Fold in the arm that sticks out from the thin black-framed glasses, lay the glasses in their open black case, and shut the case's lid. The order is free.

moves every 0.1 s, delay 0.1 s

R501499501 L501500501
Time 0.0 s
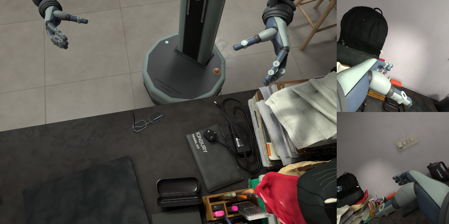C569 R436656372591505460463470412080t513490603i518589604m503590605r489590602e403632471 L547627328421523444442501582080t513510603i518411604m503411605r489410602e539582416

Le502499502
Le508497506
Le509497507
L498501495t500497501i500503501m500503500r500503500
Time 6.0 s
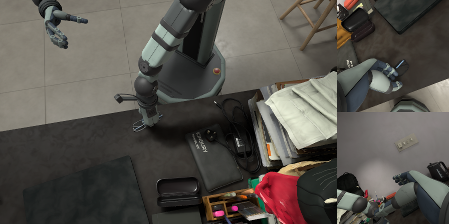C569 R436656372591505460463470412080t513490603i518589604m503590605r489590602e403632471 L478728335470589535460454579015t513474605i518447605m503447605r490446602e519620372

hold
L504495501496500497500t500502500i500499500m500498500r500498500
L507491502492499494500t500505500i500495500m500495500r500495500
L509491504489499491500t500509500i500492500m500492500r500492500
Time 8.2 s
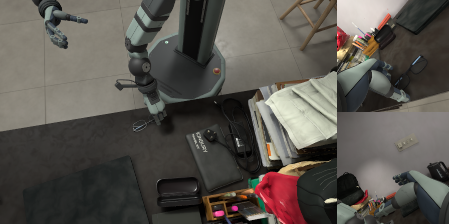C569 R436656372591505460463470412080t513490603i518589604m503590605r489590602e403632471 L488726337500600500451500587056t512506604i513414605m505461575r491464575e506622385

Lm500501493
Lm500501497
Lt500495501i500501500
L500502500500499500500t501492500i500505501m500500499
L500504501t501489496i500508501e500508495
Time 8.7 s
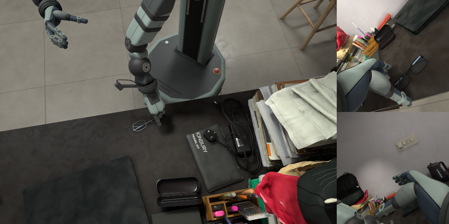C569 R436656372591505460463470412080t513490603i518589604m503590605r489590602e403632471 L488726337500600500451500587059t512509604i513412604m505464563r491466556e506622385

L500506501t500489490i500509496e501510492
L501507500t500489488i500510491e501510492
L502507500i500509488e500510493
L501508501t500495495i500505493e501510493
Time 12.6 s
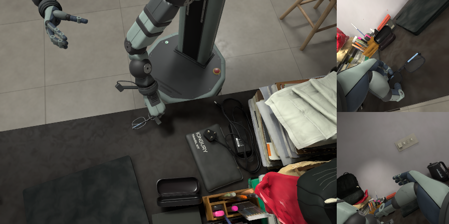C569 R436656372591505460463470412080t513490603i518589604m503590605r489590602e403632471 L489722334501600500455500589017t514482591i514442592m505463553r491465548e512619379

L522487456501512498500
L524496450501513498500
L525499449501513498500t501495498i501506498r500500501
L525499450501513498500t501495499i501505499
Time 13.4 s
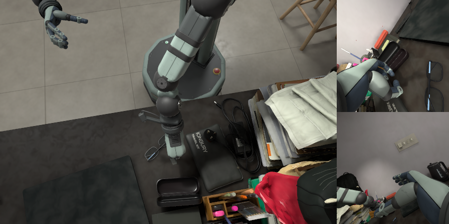C569 R436656372591505460463471412080t513490603i518589604m503590605r489590602e403632471 L506717298506600503485498599006t515475590i515449590m505464556r491465549e527621366

L500499502t500496500i500505500m500499502
Lt500496500i500505500
Lt500496500i501505500
Li501505499
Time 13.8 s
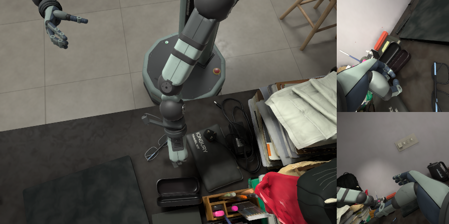C569 R436656372591505460463470412080t513490603i518589604m503590605r489590602e403632471 L507717297506600502487499599000t515472591i516454592m505464562r491466556e528621366

Lt500499500i500499500
L500500503500497500500t500503500i499491500
L498502507499494501500t500507500i498488500
L494505511499489501500t499510500i498487500
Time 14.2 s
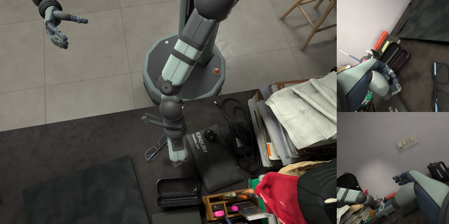C569 R436656372591505460463470412080t513490603i518589604m503590605r489590602e403632471 L507717297506600502486499599000t515470591i516454592m505463562r491466556e528621366

L492507515499485501500t499510500i498488499
L491508517499482501500t499511500i499489499
L491508518499481502500t499510501i499490500
L491508518499481502500t499507500i499494500
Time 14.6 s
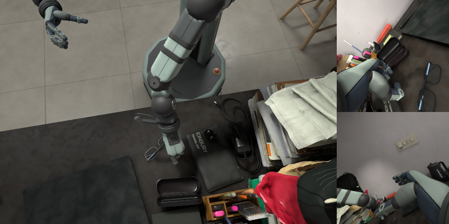C569 R436656372591505460463471412080t513490603i518589604m503590605r489590602e403632471 L503720302504600502467500594019t514482591i514438591m505463562r491466556e523624368

L492509518499481502500
L491508518499482501500
L492508517499483501500
L493507514499486501500
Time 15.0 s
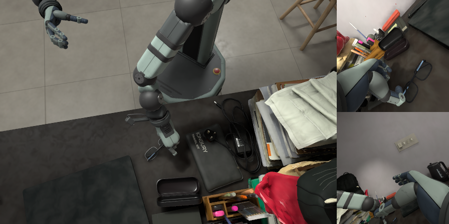C569 R436656372591505460463471412080t513490603i518589604m503590605r489590602e403632471 L499724311501600501440500580029t513489591i513432591m505463562r491466556e515631370

L496504510499490501500
L498502507500494501500
L499501504500496500500
L500501502500498500500
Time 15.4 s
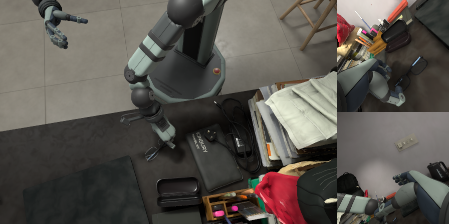C569 R436656372591505460463471412080t513490603i518589604m503590605r489590602e403632471 L497726314500600500430500572029t513489591i513432591m505463562r491466556e513633371

hold
hold
L501502500
L500504501500499500500
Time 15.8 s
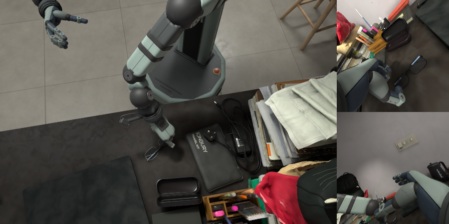C569 R436656372591505460463470412080t513490603i518589604m503590605r489590602e403632471 L496726314500600500429500571029t513489591i513432591m505463562r491466556e512634372

L500506501
L501506500
L502507500
L501508501
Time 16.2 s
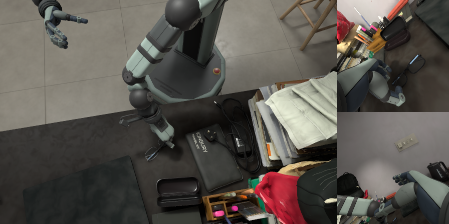C569 R436656372591505460463470412080t513490603i518589604m503590605r489590602e403632471 L496729314500600500428500570029t513489591i513432591m505463562r491466556e511637371

L501508501
L501508501
L501507500
L501507500
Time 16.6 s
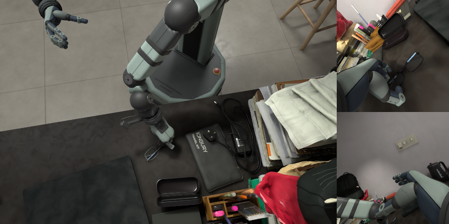C569 R436656372591505460463470412080t513490603i518589604m503590605r489590602e403632471 L496733315500600500428500570029t513489591i513432591m505463562r491466556e511640371

L501506501
L502506501
L502505501
L502504500
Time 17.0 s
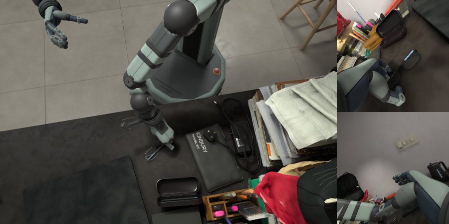C569 R436656372591505460463470412080t513490603i518589604m503590605r489590602e403632471 L496735314500600500428500570029t513489591i513432591m505463562r491466556e510642371

L501502500
hold
hold
Lt501496500i500503500
Lt501495500i500505500
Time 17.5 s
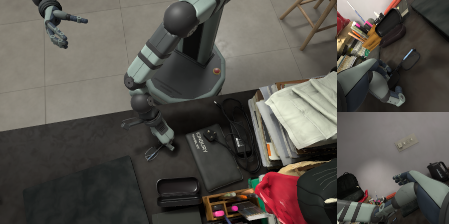C569 R436656372591505460463470412080t513490603i518589604m503590605r489590602e403632471 L496736314500600500428500570029t512489591i513432591m505463562r491466556e510643371

hold
Lt501497500i501505500
Li501505500
Lt500498500
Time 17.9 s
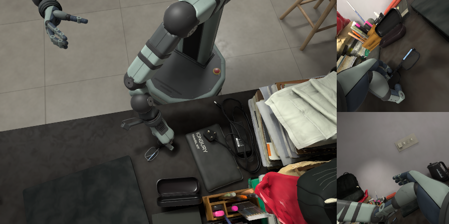C569 R436656372591505460463470412080t513490603i518589604m503590605r489590602e403632471 L496736314500600500428500570021t513484590i514437591m505463562r491466556e510643371

Li500504501
Lt500498500i500504501
Lt500501500i500501500
Lt500498499i500502499m500500499r500500499
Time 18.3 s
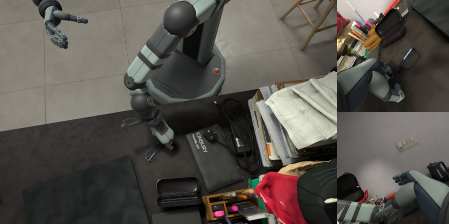C569 R436656372591505460463470412080t513490603i518589604m503590605r489590602e403632471 L496736314500600500428500570018t513483591i514441592m505463562r491466556e510643371

Lt501495499i501504498m500500497r500500497
Lt500497499i500503499
Lt501495499i501505499m500500497
Lt500496499m500500497r500500498
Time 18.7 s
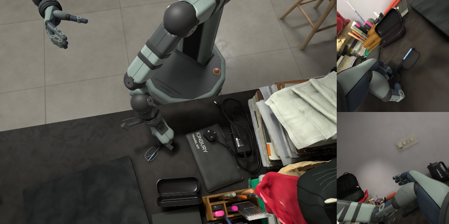C569 R436656372591505460463470412080t513490603i518589604m503590605r489590602e403632471 L496736314500600500429500570018t514483591i514441591m505463559r491466553e510643371

Lr500500498
hold
Lm500500497r500500498
L502499501
L502497501
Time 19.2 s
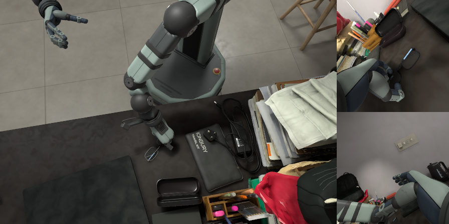C569 R436656372591505460463470412080t513490603i518589604m503590605r489590602e403632471 L496736314500600500428500570018t514482591i514441591m505463557r491466551e510643371

L502495500r500499499
L501493500
L501491501t501495498i501506498m500499499r500499499
L501490501t501494498i501507498r500499498
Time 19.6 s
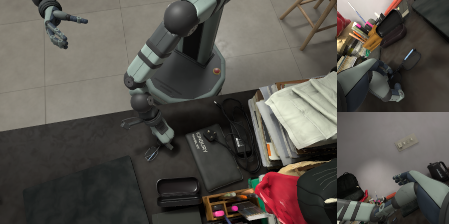C569 R436656372591505460463470412080t513490603i518589604m503590605r489590602e403632471 L496734314500600500428500570018t513482591i514441591m505463555r491465549e511640371

L502490500
L502490500
L501492500t500496499i500504499m500500499r500499499
L501496501
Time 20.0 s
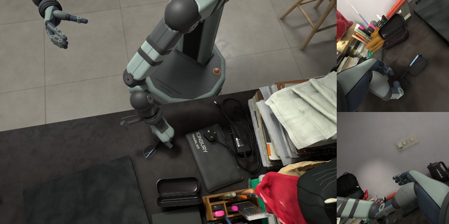C569 R436656372591505460463470412080t513490603i518589604m503590605r489590602e403632471 L496731314500600500429500570010t514477589i515447590m505462554r491465547e511638371

Lt500501501i500500502m500501509r500502508
Lt500499501i500502502
Lt500497501
Li500504501
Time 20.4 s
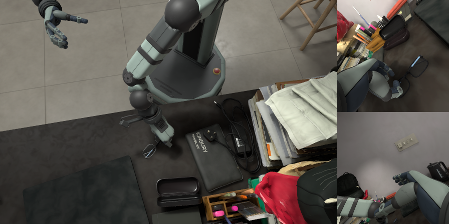C569 R436656372591505460463470412080t513490603i518589604m503590605r489590602e403632471 L496730315500600500429500570007t514476590i515449591m505464560r491466553e511637371

Lt500496500i500504500r500500501
Lt500496500i500505500
Li501505500
Lt500497500
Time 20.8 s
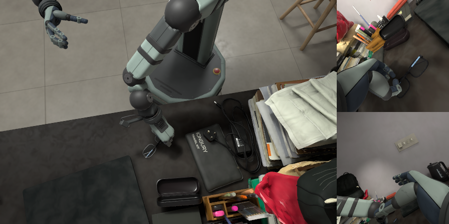C569 R436656372591505460463470412080t513490603i518589604m503590605r489590602e403632471 L496730314500600500428500570000t514471590i516454592m505463562r491466555e511637371

Lt500501500i499495500
L499500502500499500500t500505500i498490500
L497500504500497500500t500509502i498488500
L497501505500496500500t500510501i499488500
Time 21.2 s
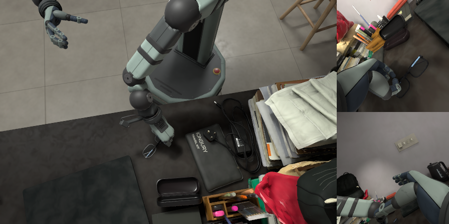C569 R436656372591505460463470412080t513490603i518589604m503590605r489590602e403632471 L495730315500600500428500569003t514472590i515449592m505463562r491466555e510638372

L497501505500496501500t499511500i499489499
L497501505500496501500t499510499i499489499
L497500504500497500500t499508500i499493500
L498500503500498500500t499504499
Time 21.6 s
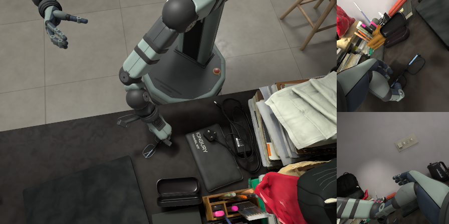C569 R436656372591505460463470412080t513490603i518589604m503590605r489590602e403632471 L494731316500600500424499565021t514484591i514437591m505463562r491466555e509640373

hold
Lt500501500
L502499500
hold
hold
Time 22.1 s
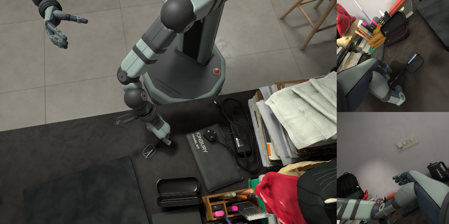C569 R436656372591505460463470412080t513490603i518589604m503590605r489590602e403632471 L493731317500600500423500564027t513488591i513434592m505463562r491466555e508641373

L502503501
L502507501
L501509500
L501508500
